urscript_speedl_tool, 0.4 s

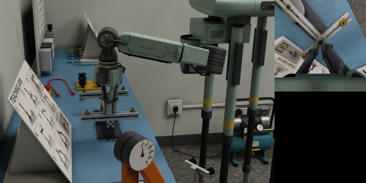R -95 489 1280, 0 100 0, 83 0 -56, 9. Base. Camera 1452, 0 32 95, 100 -1 0

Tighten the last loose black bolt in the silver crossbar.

speedl(in_tool([0.000, -0.002, 0.001, 0.00, 0.00, 0.37]), a=5)
rq_move(205)
set_base([0.000, 0.000, 0.000])
